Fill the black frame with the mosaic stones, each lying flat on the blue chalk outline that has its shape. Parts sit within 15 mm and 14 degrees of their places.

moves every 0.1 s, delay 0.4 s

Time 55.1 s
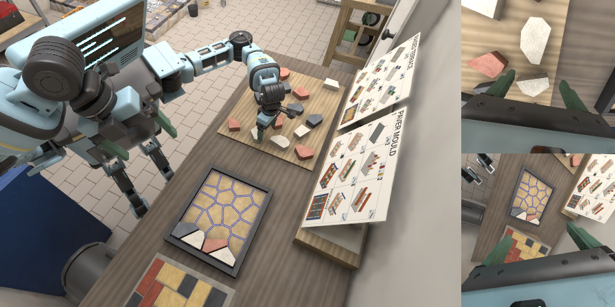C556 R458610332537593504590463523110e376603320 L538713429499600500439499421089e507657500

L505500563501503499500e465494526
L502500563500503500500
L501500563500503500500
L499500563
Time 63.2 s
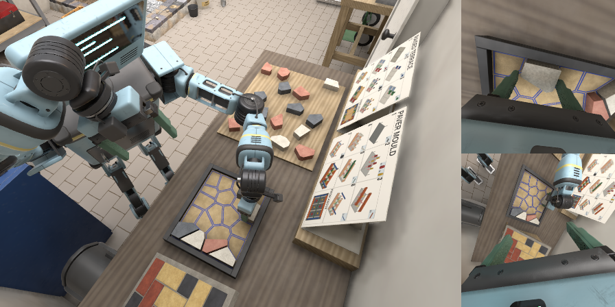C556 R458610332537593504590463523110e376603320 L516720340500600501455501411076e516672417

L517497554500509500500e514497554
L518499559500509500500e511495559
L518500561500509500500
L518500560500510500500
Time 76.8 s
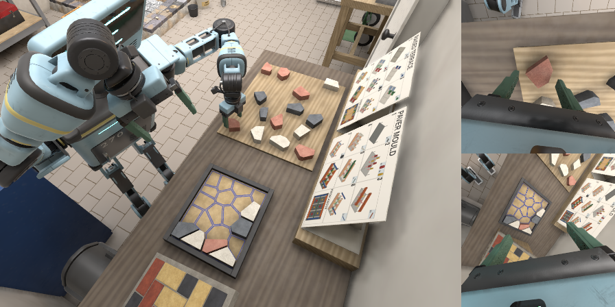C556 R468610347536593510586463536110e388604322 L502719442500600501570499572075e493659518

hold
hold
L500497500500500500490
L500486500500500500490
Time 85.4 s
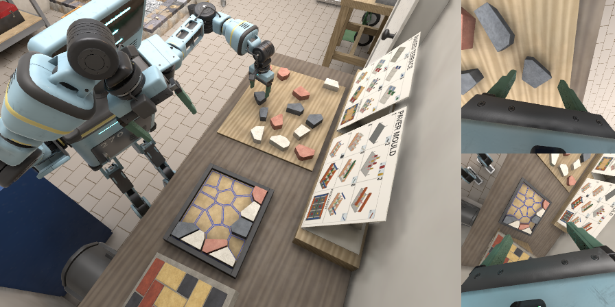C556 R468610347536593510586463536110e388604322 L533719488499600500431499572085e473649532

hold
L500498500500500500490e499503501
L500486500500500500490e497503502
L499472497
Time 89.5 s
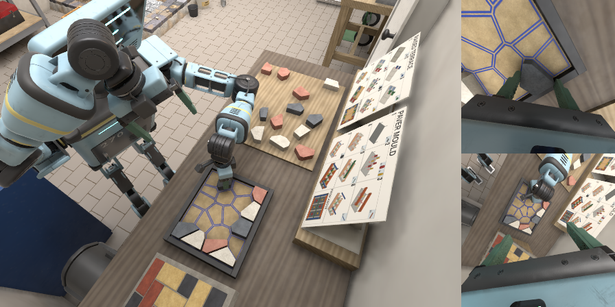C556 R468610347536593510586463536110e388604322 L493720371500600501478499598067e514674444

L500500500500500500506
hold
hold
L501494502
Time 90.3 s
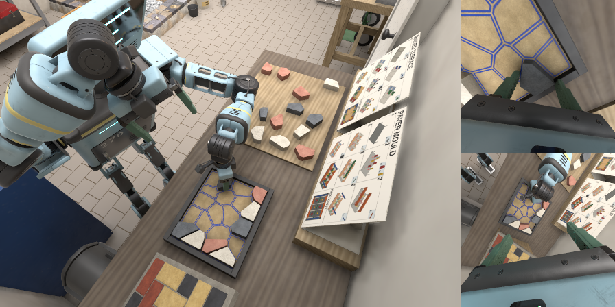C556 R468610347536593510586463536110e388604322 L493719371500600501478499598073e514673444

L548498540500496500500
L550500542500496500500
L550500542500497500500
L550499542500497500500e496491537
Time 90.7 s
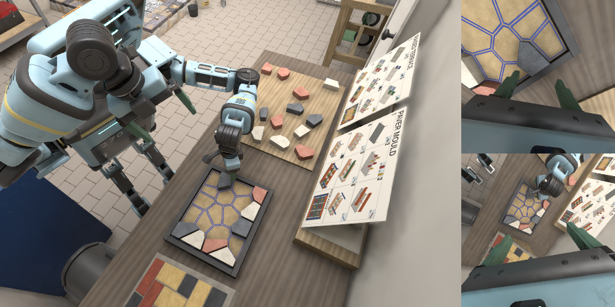C556 R467610347536593510586463536110e388604322 L501713378500600501476499597073e515670450

L550500543501496500500
L551500543500496500500
L551500543500496500500
L548500540501497499500
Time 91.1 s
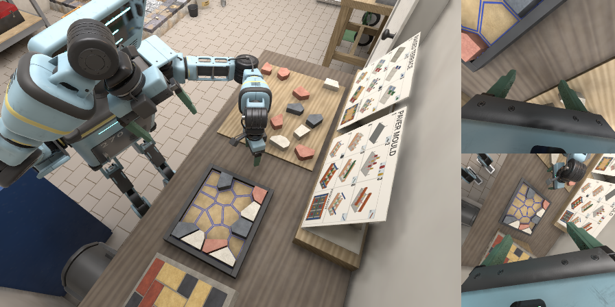C556 R468610347536593510586463536110e388604322 L523712396499600500471499596087e515669470

L544500537501497499500
L535500530500497499500
L526500522
L516500513500499500500
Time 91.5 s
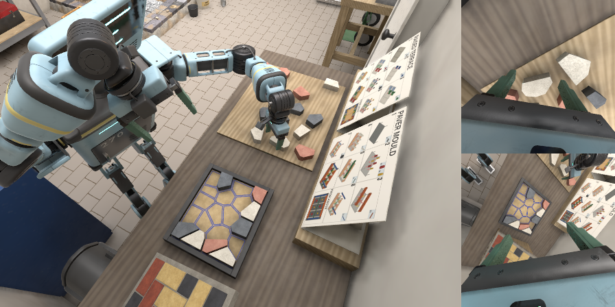C556 R468610347536593510586463536110e388604322 L548712417499600501465499594087e512666484

hold
hold
hold
L500500500
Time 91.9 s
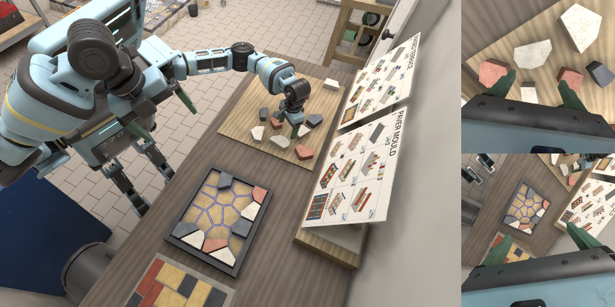C556 R468610347536593510586463536110e388604322 L559712427499600500462499593087e512666486

B501502496
B505509486
B511517474
B515523465
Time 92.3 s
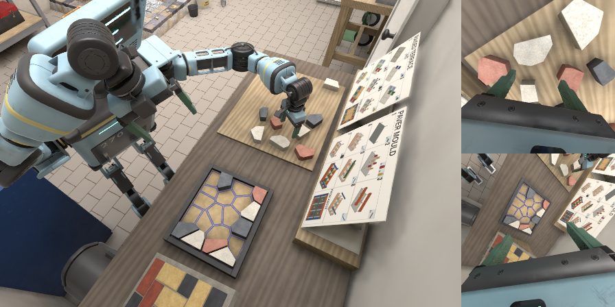C556 R468610347536593510586463536110e388604322 L560712427499600500462499592087e512665486

B516525462
B514522467
B509515477
hold
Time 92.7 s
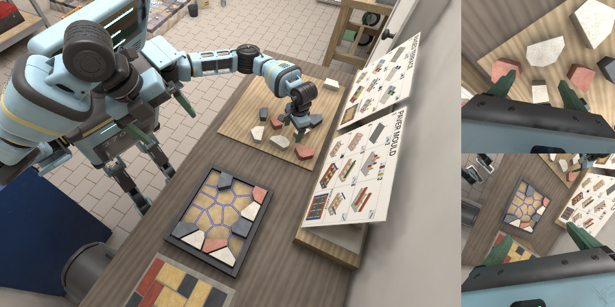C556 R469609343536593507588463530110e388604323 L567712416499600500468499595087e523665479

hold
L498501500 B500500500
L499516499
L501531499500501500500
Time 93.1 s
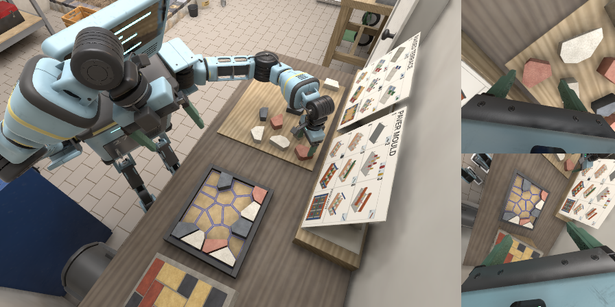C556 R472610338536593504590464523110e389604325 L574713405499600501475499597087e535665470

L500526499
L499510499500500499469
L499502500
hold
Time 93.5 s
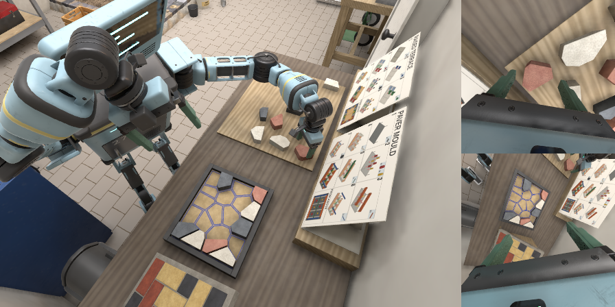C556 R471610338537593504590463523110e389603325 L574717404499600501475499597087e534666470

hold
L500499500500500500490
L500487500500500500490
L499474498500499500500
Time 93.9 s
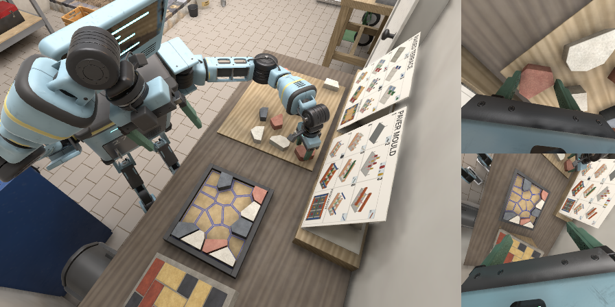C556 R471609338537593504590463523110e389604325 L574722404500600501476499597068e534668470

L491465491499491500500
L481465482499481500500
L469476470500473500500
L460489461500468500500
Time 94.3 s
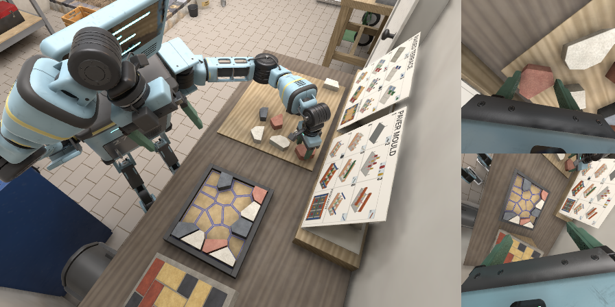C556 R471610338537593504590464523110e389604325 L574717404500600501475499597068e534667470

L456497457499467500500
L455499457499466501500e502502471
L455499457499465501500e501501467
L455499457500465500500e499502463
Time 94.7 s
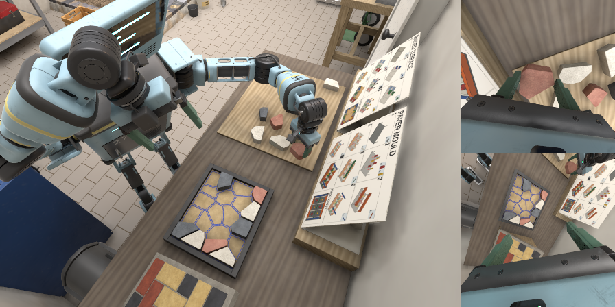C556 R471610339537593504590463523110e389604325 L563707395500600501447499585068e535665466

L455499457500466500500
L455500458500466500500
L455499458500466500500
L456499458500466500500
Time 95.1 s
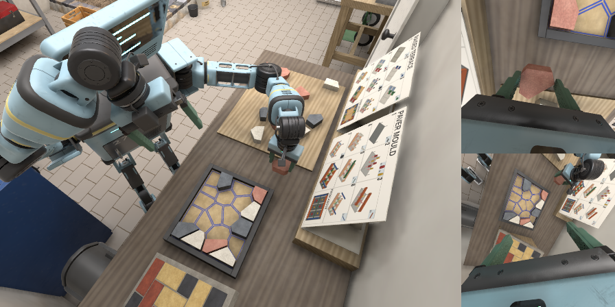C556 R471610339537593504590464523110e389604325 L541706374500600500409500541068e536667449

L455500457499466501500e487491457
L456502458499466500500
L460503462500468500500
L464506467500472500500
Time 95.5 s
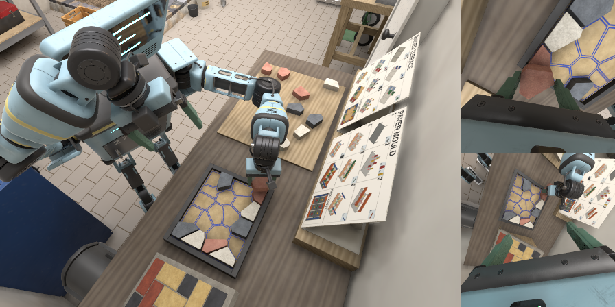C556 R471610338536593504590464523110e389604325 L524706357501600501400501498068e533668435

L473504475500479500500
L482502483500486500500
L491500491500493500500
hold
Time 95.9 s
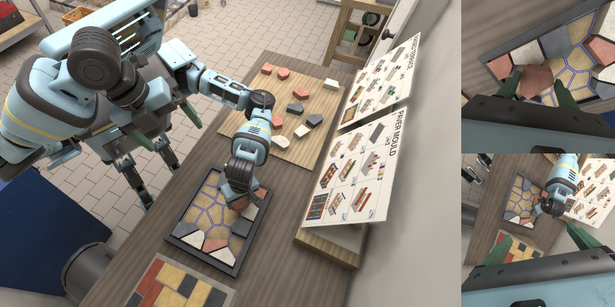C556 R471610338537593504590464523110e389604325 L505708340501600501413501451068e526666415

hold
hold
hold
hold
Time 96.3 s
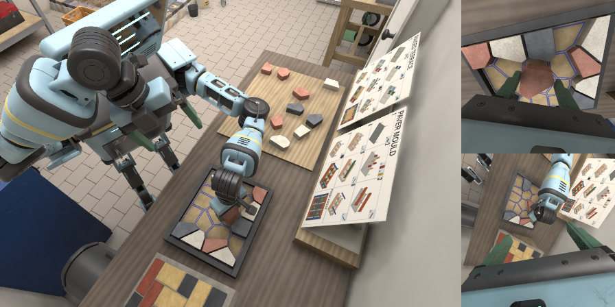C556 R471610338537593504590463523110e389604325 L498709334501600501423501436068e520667406

L501503500
L501508501500501501500
L501519501
L500526500
L500521500
L500510500
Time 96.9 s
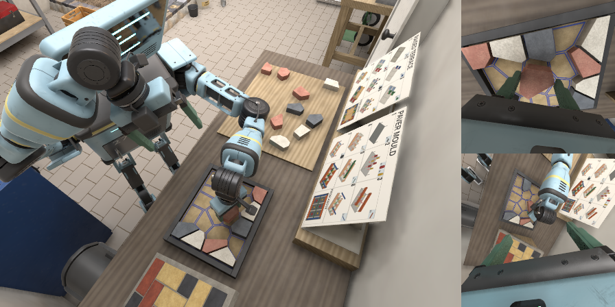C556 R471610338537593504590463523110e389604325 L498710334501600501423501437068e520667406

hold
hold
hold
L500501501501500500510
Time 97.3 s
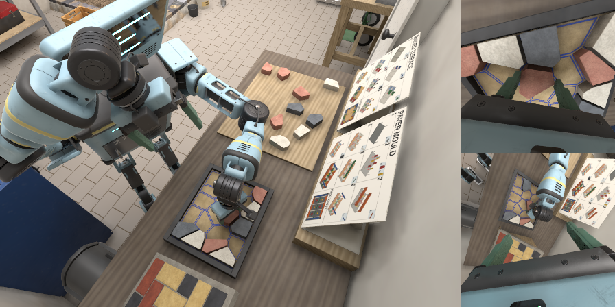C556 R471610338537593504590463523110e389604325 L499719334500600501422501437068e520672407

L500501501501500500506
L500499500
L501488502499501500500
L503478508499503500500
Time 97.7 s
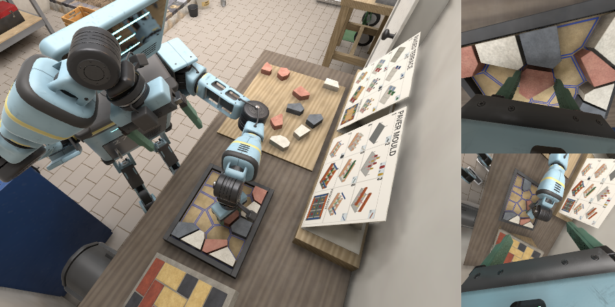C556 R471610338537593504590463523110e389604325 L499719334501600501422501437070e520672407

L507481526500507500500
L512490544500512500500
L517496556500516500500
L518499562500517500500
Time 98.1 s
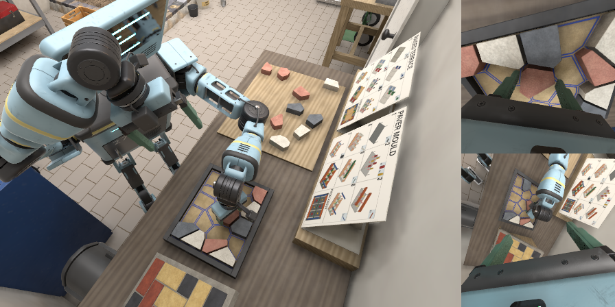C556 R471610338537593504590463523110e389604325 L499716335501600501421501438074e521670409

L518500564501517501500
L518500564501518501500
L518500563500518500500
L518501564500518500500e503490570
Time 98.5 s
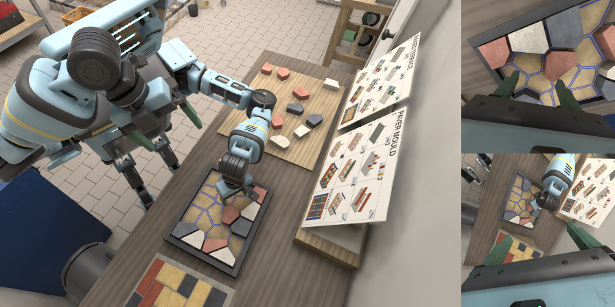C556 R471610338537593504590463523110e389604325 L505712354501600500411501454074e531670429

L518500564501518500500
L518500563501517500500
L518501563501517500500
L518502562501517500500
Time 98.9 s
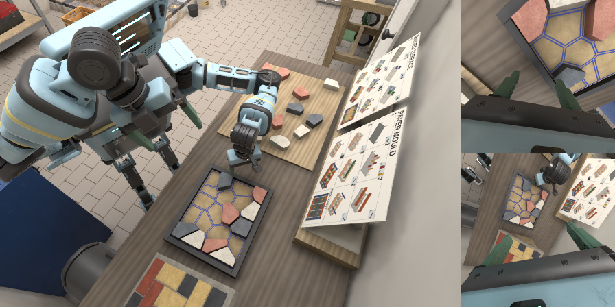C556 R471610338537593504590463523110e389604325 L513712382500600500402500479074e536668459

L516504557501516500500
L514506550501514500500
L511505538501511500500
L507503526500508500500
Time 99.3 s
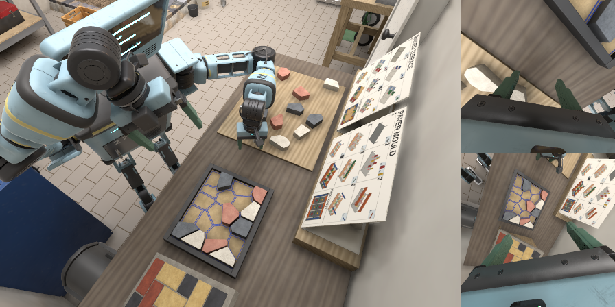C556 R471610338537593504590463523110e389604325 L521712410500600500400500506074e529663490

L504501513
hold
hold
hold
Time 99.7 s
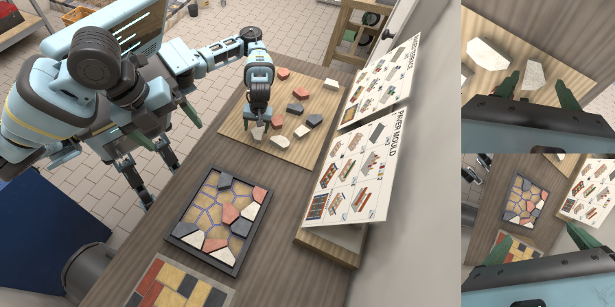C556 R471610339537593504590463523110e389604325 L527714429500600501403500525074e518657507

hold
L501513501
L501525502
L500521501
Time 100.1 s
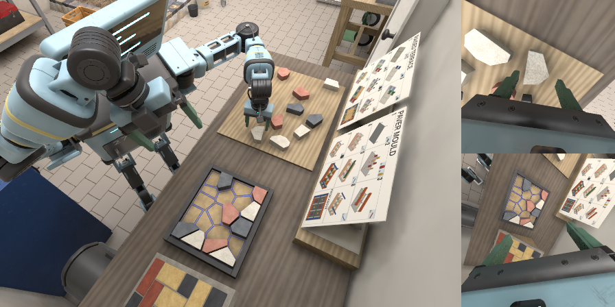C556 R471610338537593504590463523110e389604325 L527714431500600501404500526074e517657508

L500510500500500500471
hold
hold
hold
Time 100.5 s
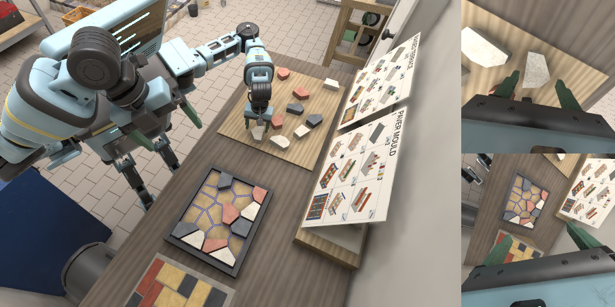C556 R471610338537593504590463523110e389604325 L528721432500600501404499526074e518657507

L500498500500500500490
L500487500500500500490
L499474498500499500500
L496467490500492500500
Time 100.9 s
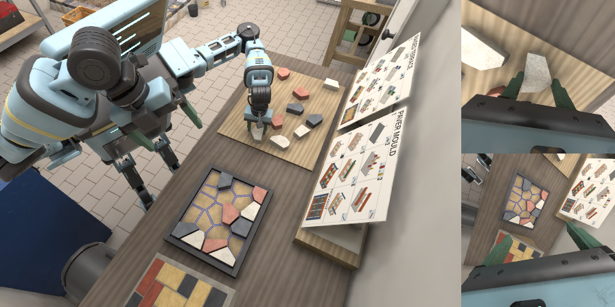C556 R471610338537593504590463523110e389604325 L528722432500600501403500526056e518658507

L494466478500483500500
L490476462500476500500
L486488449499471500500e530514450
L484496443499469500500e529512441
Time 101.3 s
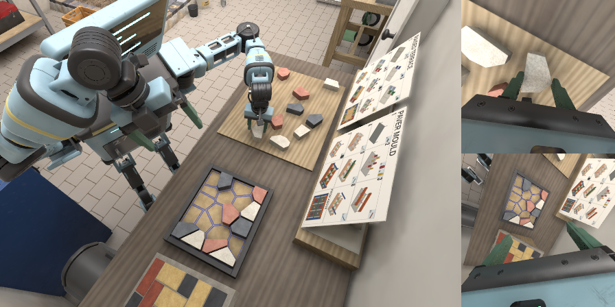C556 R471610338537593504590463523110e389604325 L527715431500600501403499524056e519657506

L484499443500469500500e524511437
L483500443500469500500e519510437
L483499443499468500500
L484501443499468500500
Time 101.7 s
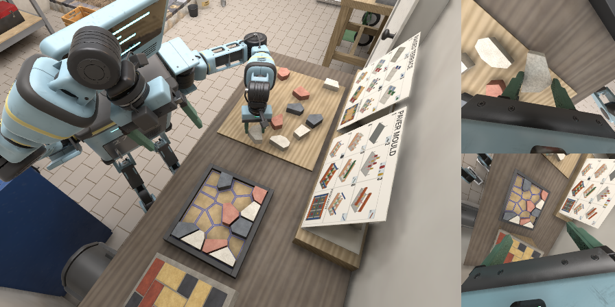C556 R471609338537593504590463523110e389603325 L522706413500600500401500486056e530663486

L485502445500469500500
L485504449500472500500
L486505455499475499500
L490504466499481500500
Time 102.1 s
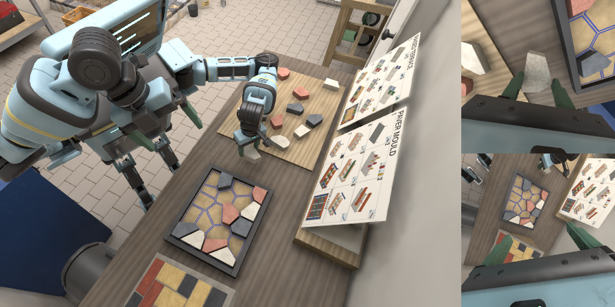C556 R471610338536593504590464523110e389604325 L515707388500600501418500443056e536667457

L494502477500487500500
L497500489500493500500
L499499497
hold
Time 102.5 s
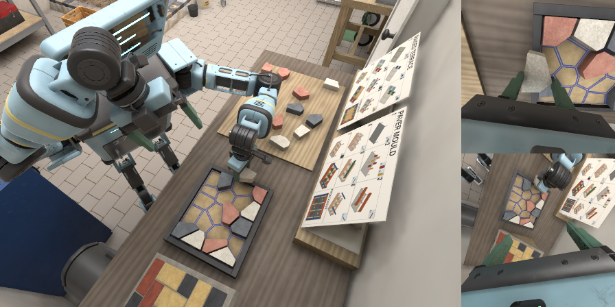C556 R471610338537593504590464523110e389604325 L508709367501600501447501415056e533669436

hold
hold
hold
L500503500
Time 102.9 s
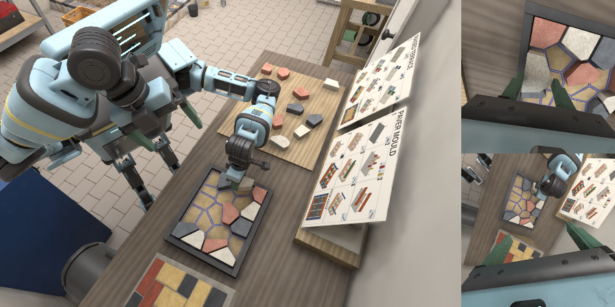C556 R471610338537593504590463523110e389604325 L507709362500600501455501411056e533669433

L500509500
L500519501
L500526501
L500521501
L500510500
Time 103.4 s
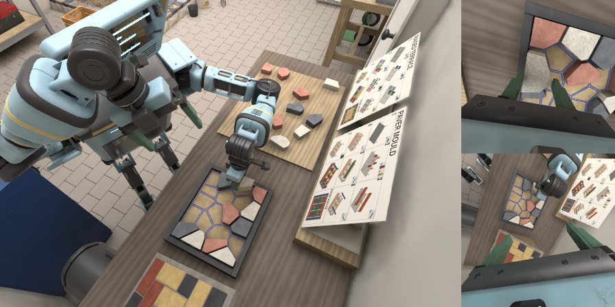C556 R471610338537593504590463523110e389604325 L507710363500600501455501411056e533670434

hold
hold
hold
L500500500500500500510
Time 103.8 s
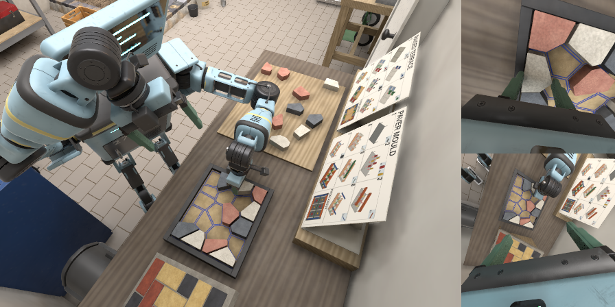C556 R471610338537593504590463523110e389604325 L507720363500600501455501411056e532674435

L500500500500500500506
hold
hold
L500498500
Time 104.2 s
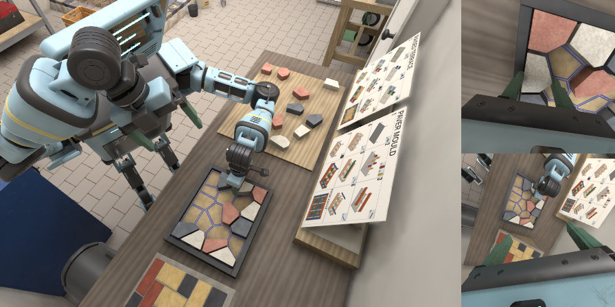C556 R471610338537593504590463523110e389604325 L507720363500600501455501411056e532674435

L501488501e502490502
L505478505500501500500e503486505
L518481518500503500500
L530490532500504500518
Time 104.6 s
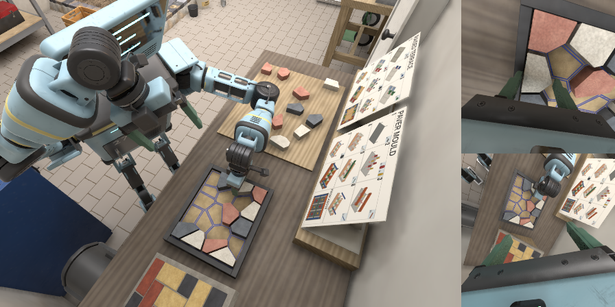C556 R471610338537593504590463523110e389604325 L507720363500600501455501411062e532674435

L539496541500505500500
L543499545500506500500
L544500546500506500500
L543500545500506500500
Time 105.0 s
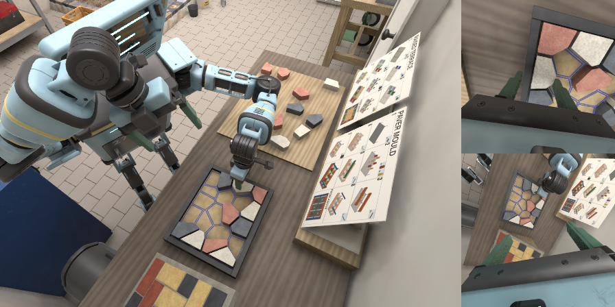C556 R471610338537593504590463523110e389603325 L513713368500600501452501412062e534670439

L543500545500506500500
L543500545500506499500
L543500545501506499500
L544500545501506500500
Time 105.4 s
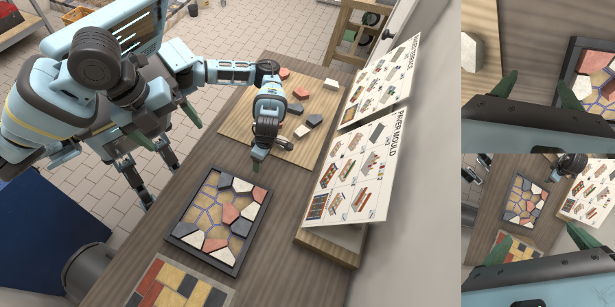C556 R471610338537593504590463523110e389604325 L531712387500600501445500417080e535668461

L543501544500506500500
L542502544500507500500
L539504541501506500500
L535506537500505499500
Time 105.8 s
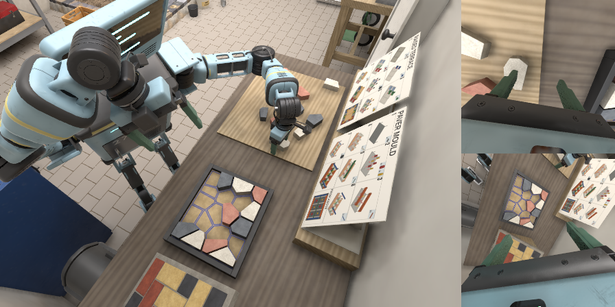C556 R471610338537593504590463523110e389604325 L553712409500600501436500423080e531665483

L527505528500504499500
L518502519
L509501509501501500500
hold
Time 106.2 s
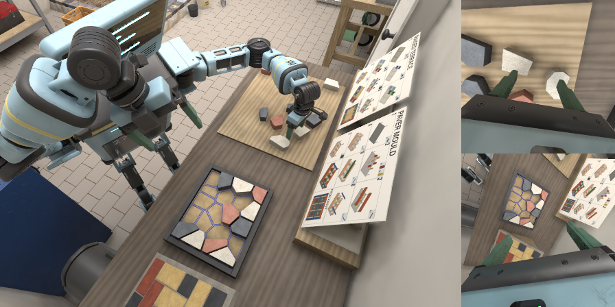C556 R471610338537593504590463523110e389604325 L568714425499600501431500428080e528663490

hold
hold
L500513500
L500525501
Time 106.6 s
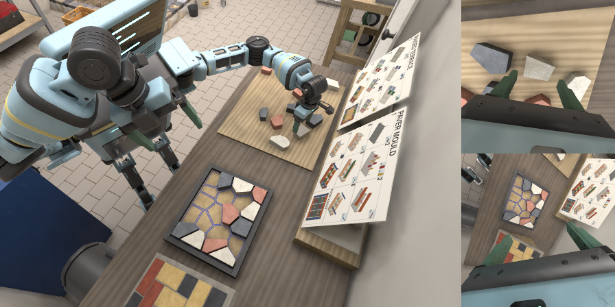C556 R471610338537593504590463523110e389604325 L575715433499600501428500430080e527663492

L500521501
L500509500499500500469
L500502500
hold
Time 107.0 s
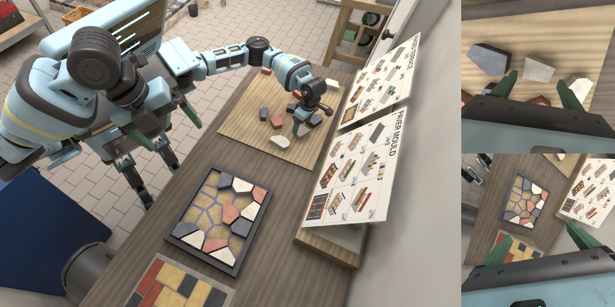C556 R471610338537593504590463523110e389603325 L575719433499600501428500430080e527663492

hold
hold
hold
hold
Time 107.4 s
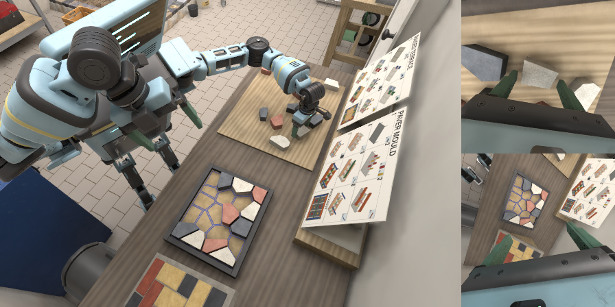C556 R471610338537593504590463523110e389604325 L575722433499600500428500430080e527664493

hold
L500498500500500500490
L500487500
L498474498500502499500
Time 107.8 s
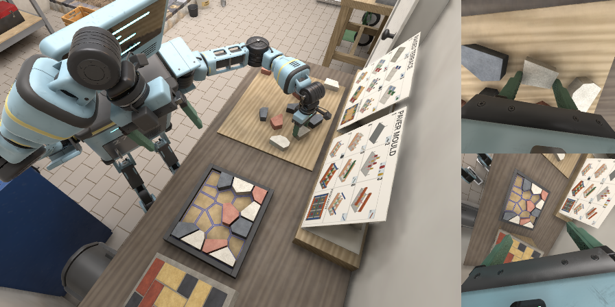C556 R471610338537593504590463523110e389604325 L575722433499600500428500430062e527664493

L490466493500511499500
L480466487500522500500
L468476478500531500500e502494498
L457489471500537500500e502496496
L452496468500539500500e504500492
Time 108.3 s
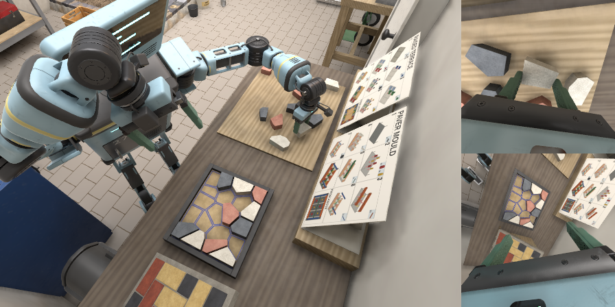C556 R471610338537593504590463523110e389604325 L574715432500600500426500433062e527663493

L452499469500539501500e505502490
L452500469500539501500e507503485
L452500468500539500500e509504479
L451500468500540500500e510505474
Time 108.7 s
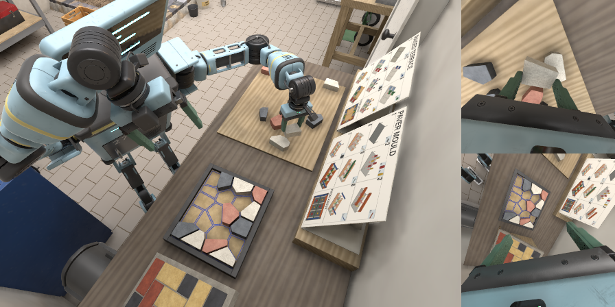C556 R471610338537593504590463523110e389603325 L556707420500600501401501483062e528661491

L451500468500539501500e510505470
L452499468500539501500e510505465
L452500469500539500500e509506461
L452500469500539500500e508506457
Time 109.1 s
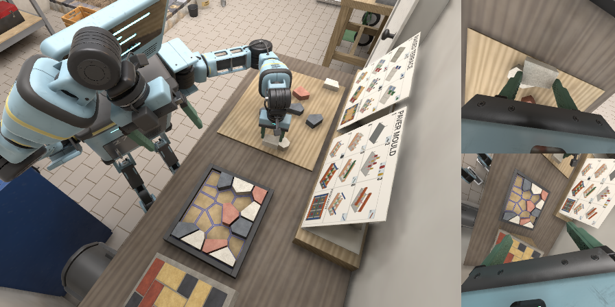C556 R471610338536593504590464523110e389604325 L535707407500600501409500542062e531663483

L453500468500539501500e506505453
L452502468500538501500
L453502469500538500500
L456504472500536500500
